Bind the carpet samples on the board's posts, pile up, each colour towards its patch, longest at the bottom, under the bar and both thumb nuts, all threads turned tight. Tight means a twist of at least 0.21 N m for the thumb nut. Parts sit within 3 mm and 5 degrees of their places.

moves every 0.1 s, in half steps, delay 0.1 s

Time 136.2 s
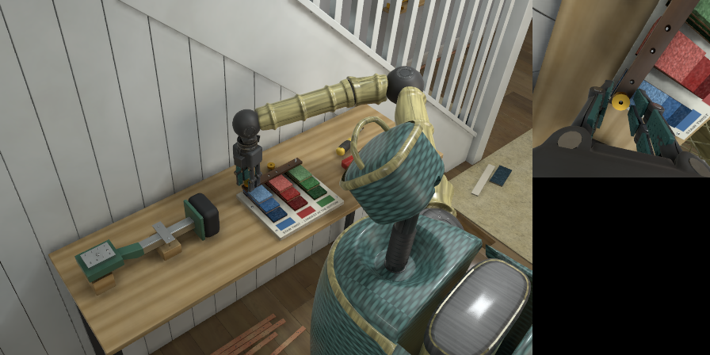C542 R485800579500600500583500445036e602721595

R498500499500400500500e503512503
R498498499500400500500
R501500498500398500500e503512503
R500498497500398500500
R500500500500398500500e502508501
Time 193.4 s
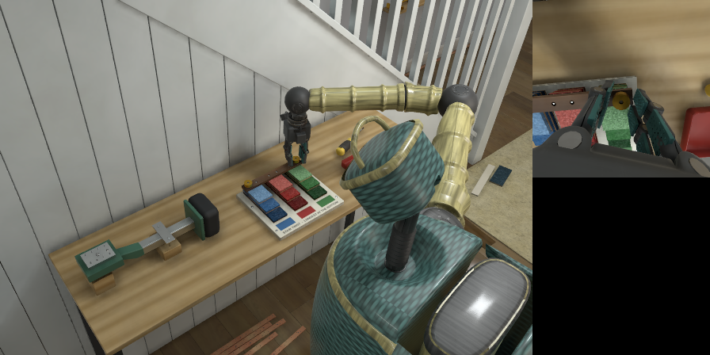C542 R526800609501600500594499534036e644733590

R500500497500402500500
R501502498500434500500
R500498500500472500500
hold
R498498499
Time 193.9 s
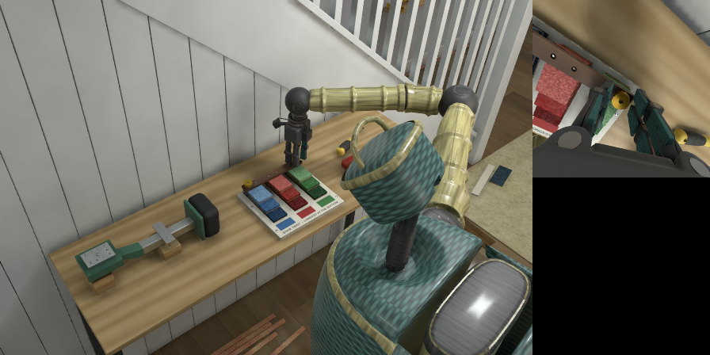C542 R526800609501600500559499581036e644734590

R498500499500502500464
hold
hold
hold
R498498499500502500500
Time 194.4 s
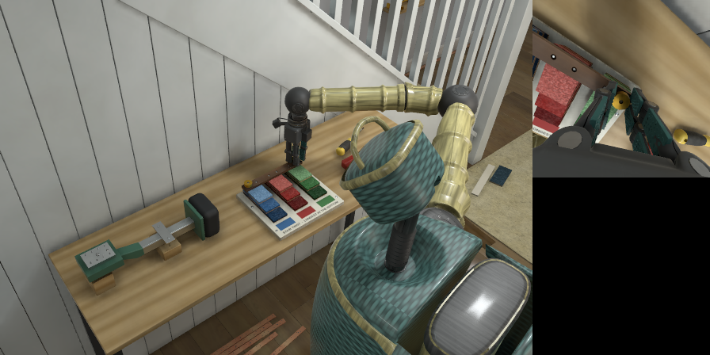C542 R526801609501600500560500580025e644734590

R498498499500534500500
R498498499500574500500e503502500
R498498499500596500500
R498498499500600500500
R498498499500600500500e500498500
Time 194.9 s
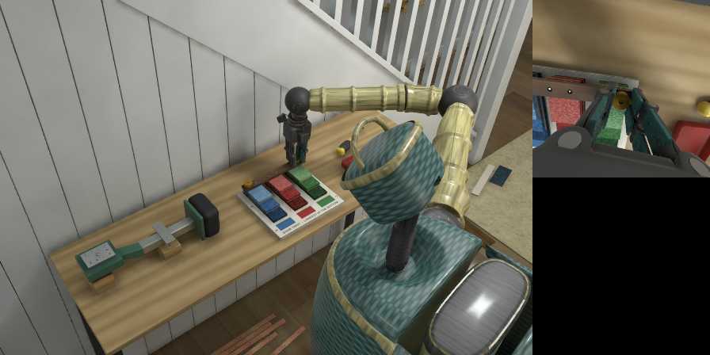C542 R526801609500600500593500537025e644734590

R498498499500602500500
R498498499500602500500
R498498499500602500500e497500500
R498498499500600500500
R498498499500600500500
